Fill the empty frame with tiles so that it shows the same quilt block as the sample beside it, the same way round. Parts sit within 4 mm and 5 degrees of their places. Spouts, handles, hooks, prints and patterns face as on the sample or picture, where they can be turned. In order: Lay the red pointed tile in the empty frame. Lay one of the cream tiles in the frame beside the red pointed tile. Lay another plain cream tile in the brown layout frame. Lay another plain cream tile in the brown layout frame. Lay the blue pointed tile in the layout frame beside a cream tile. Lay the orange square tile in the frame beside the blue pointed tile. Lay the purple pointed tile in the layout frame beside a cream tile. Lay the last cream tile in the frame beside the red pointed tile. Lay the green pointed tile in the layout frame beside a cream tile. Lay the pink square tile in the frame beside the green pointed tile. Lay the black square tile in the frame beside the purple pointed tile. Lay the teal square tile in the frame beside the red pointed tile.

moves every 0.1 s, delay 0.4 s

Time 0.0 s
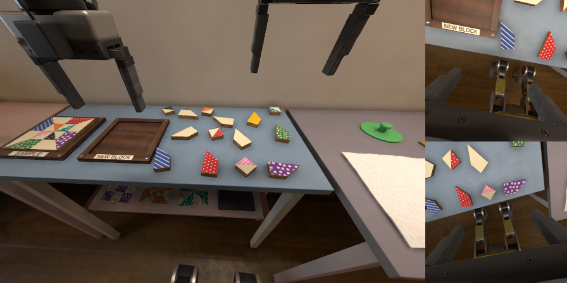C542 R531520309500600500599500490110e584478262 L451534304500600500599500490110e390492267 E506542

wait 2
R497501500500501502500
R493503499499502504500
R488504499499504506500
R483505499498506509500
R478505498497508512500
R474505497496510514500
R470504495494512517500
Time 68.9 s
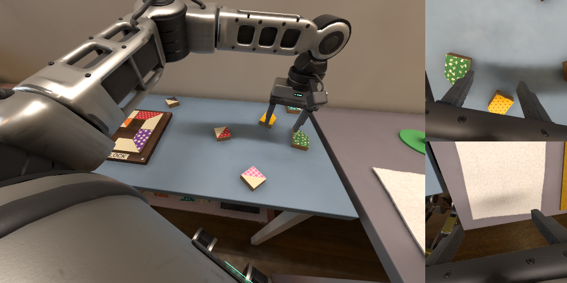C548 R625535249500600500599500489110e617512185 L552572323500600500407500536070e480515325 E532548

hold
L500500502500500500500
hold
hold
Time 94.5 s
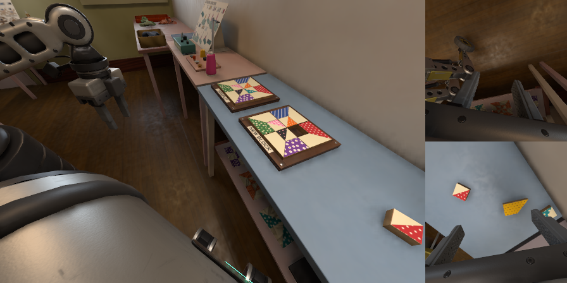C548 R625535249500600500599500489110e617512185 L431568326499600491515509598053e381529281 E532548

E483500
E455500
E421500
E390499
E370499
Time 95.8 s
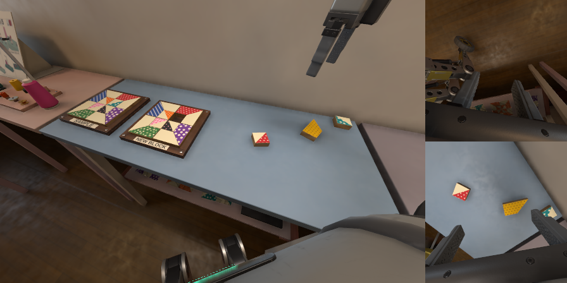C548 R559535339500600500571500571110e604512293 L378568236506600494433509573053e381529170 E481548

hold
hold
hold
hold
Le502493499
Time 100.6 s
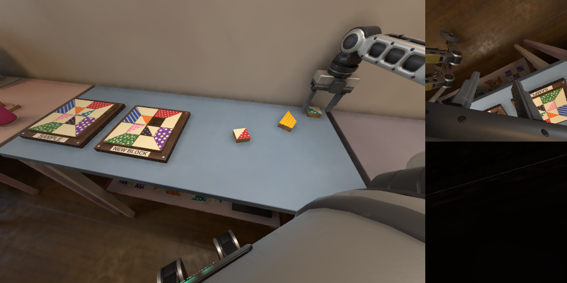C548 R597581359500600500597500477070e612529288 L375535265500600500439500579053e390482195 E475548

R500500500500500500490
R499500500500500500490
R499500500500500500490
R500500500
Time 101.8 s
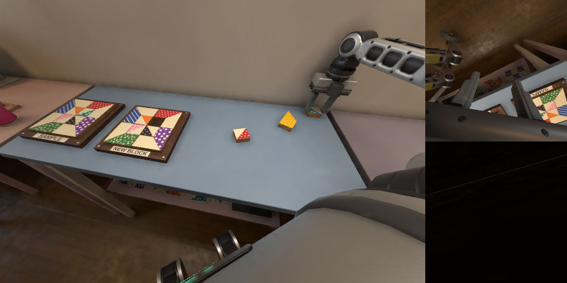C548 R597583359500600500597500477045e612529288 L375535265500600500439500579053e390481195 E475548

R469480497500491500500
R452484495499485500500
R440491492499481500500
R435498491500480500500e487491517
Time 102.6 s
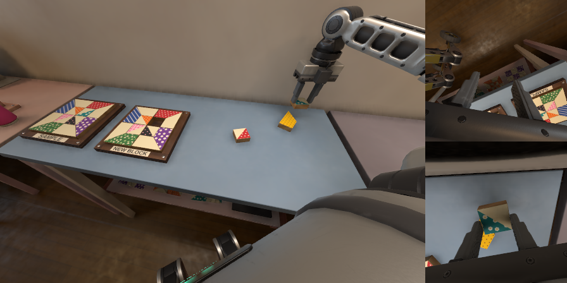C548 R574571356501600500600499502045e609527293 L375535265500600500439500579053e390481195 E475548

R432500492500479501500e463486529
R432500491499478500500
R433499492500479500500
R433500492500479501500
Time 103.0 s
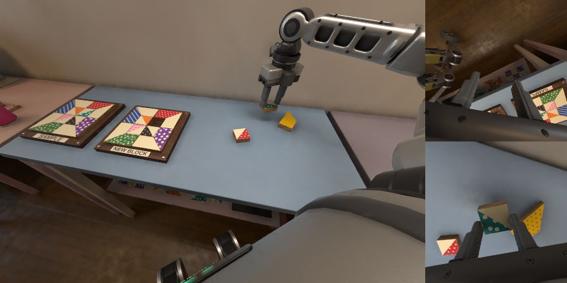C548 R545572353501600500594499533045e600522303 L375535265500600500439500579053e390482195 E475548

R433500492500479501500e449493520
R433500491500479501500e446493516
R433500491500479501500e442495512
R433500491500479500500
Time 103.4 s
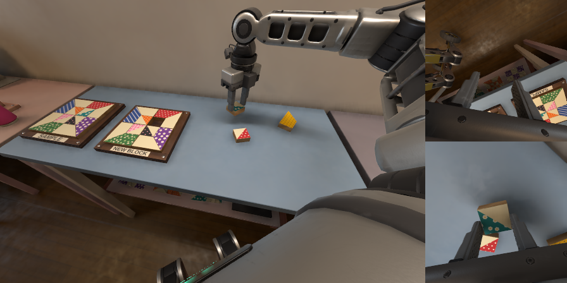C548 R515571349501600500579499561045e582516315 L375535265500600500439500579053e390481195 E475548

R433501492500479500500
R434502492501479501500
R438504492501480501500
R445506493500483501500e444507488
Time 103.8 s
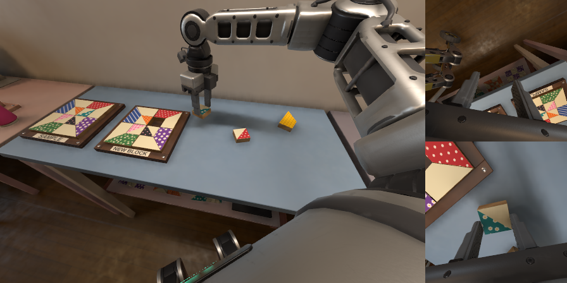C548 R486572345500600499556500583045e558514323 L375535265500600500439500579053e390481195 E475548

R463505495500489500500e462503488
R481503498501494500500
R494501501
R499500501
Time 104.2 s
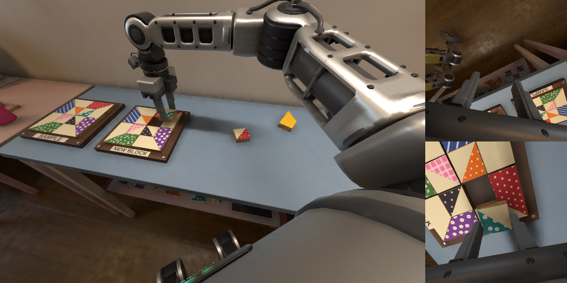C548 R458573342500600499528501596045e530516322 L375535265500600500439500579053e390481195 E475548

hold
hold
hold
hold
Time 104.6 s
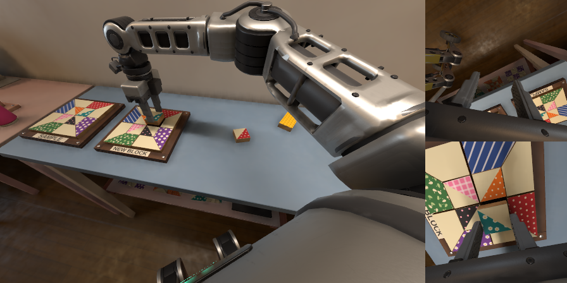C548 R450574341500600500520500598045e519518319 L375535265500600500439500579053e390481195 E475548

R500499501
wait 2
R500500500
hold
R500501500
R500503500500499501500
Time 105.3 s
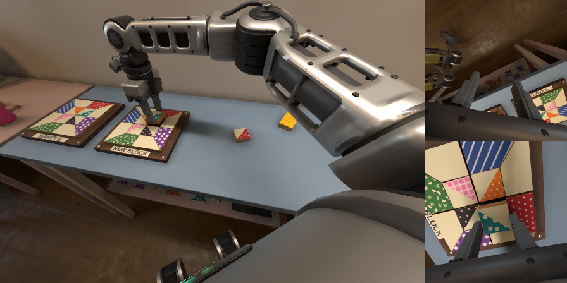C548 R451574341500600500520500598045e519518319 L375535265500600500439500579053e390481195 E475548

R499505500
R499507501
R500508500
R500506500
hold
R500500500
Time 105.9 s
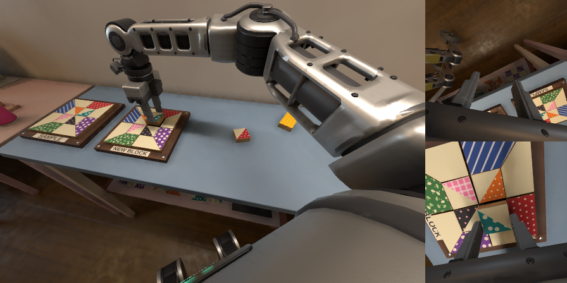C548 R450575341499600500519500598045e519518319 L375535265500600500439500579053e390481195 E475548

hold
R500500500
R500503500
R500507500
R500508500
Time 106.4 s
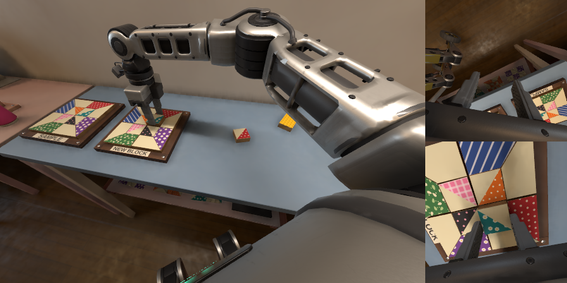C548 R450577341500600500519500598045e519520319 L375535265500600500439500579053e390481195 E475548

R500506500
R500503500
R500501500500500500510
R500500500500500500508
hold
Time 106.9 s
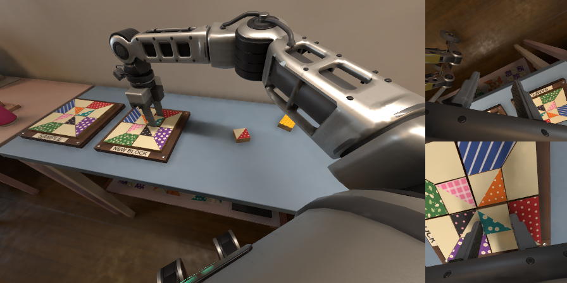C548 R450580341499600500519500598045e519521319 L375535265500600500439500579053e390481195 E475548

hold
hold
hold
hold
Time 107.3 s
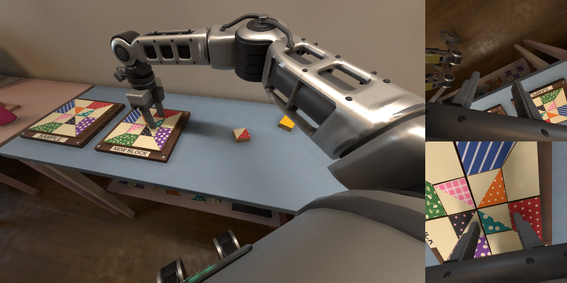C548 R450580341499600500519500598053e519521319 L375535265500600500439500579053e390481195 E475548

hold
R500501500
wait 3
R500491500
R501481500500500500527
R504472500
R511469500
R528467500e529479506
R544467500500501500500e545477508
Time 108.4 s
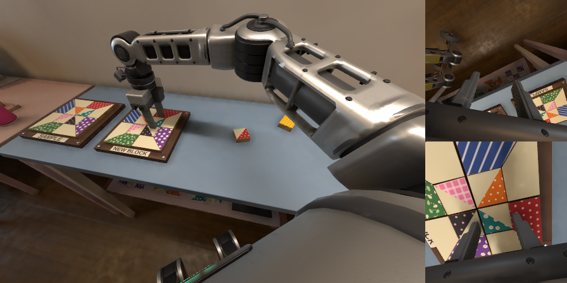C548 R450579341500600500519500598053e519521319 L375535265500600500439500579053e390481194 E475548

R556470501e555481507
R561475500
R562483501
R562491501500501499500
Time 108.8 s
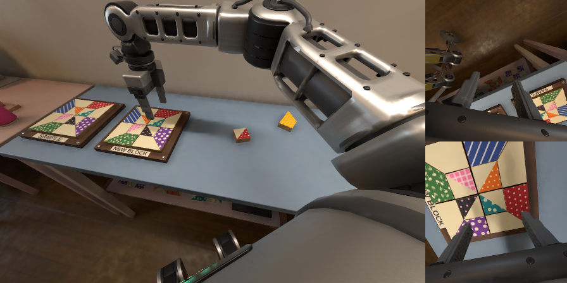C548 R456566341499600500519500598080e526514320 L375535265500600500439500579053e391482195 E475548

R558496501e553501493
R551499500e545503491
R535501500e531503492
R519501500
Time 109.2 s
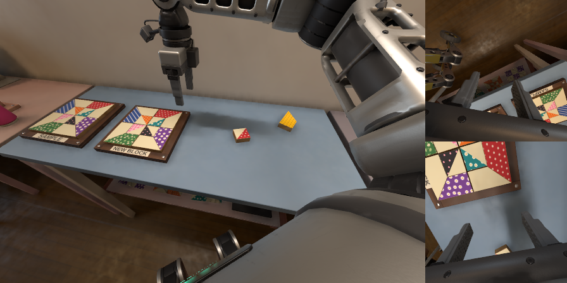C548 R481556341499600501520500598080e551508322 L375535265500600500439500579053e390482195 E475548

R507500500
R502500500
hold
hold
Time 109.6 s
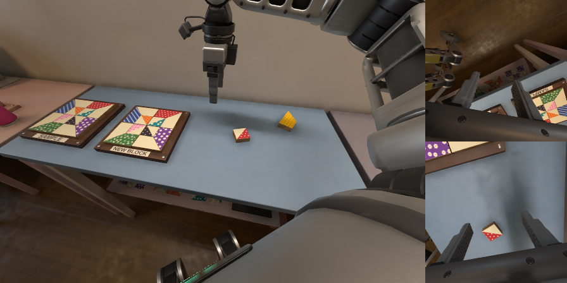C548 R502555341499600501521499598080e570509319 L375535265500600500439500579053e390482195 E475548

hold
hold
hold
hold
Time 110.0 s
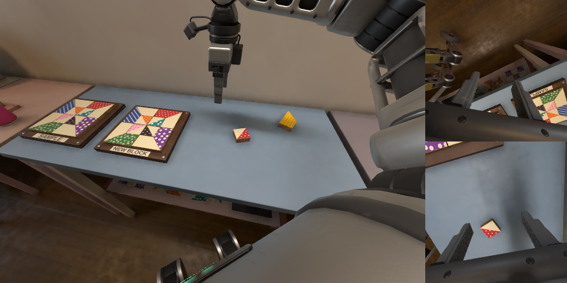C548 R504555341500600501521499598080e572510318 L375535265500600500439500579053e390481195 E475548

hold
hold
hold
hold
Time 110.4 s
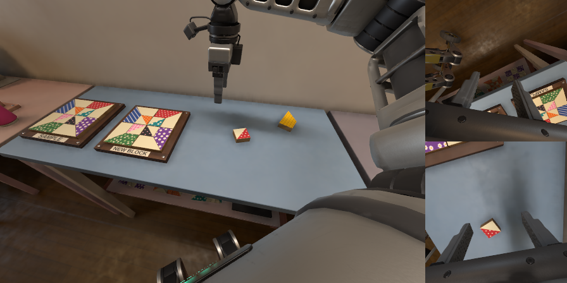C548 R504555341500600501521499598080e572509318 L375535265500600500439500579053e390481195 E475548

hold
hold
hold
hold
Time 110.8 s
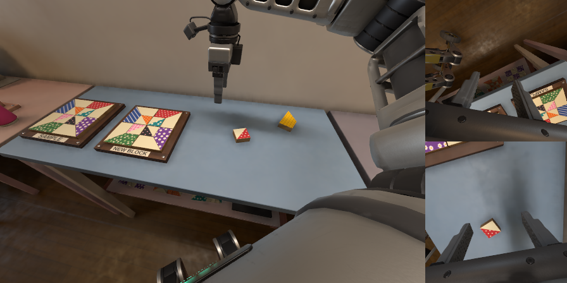C548 R504555341500600501521499598080e572510318 L375535265500600500439500579053e390481195 E475548

done
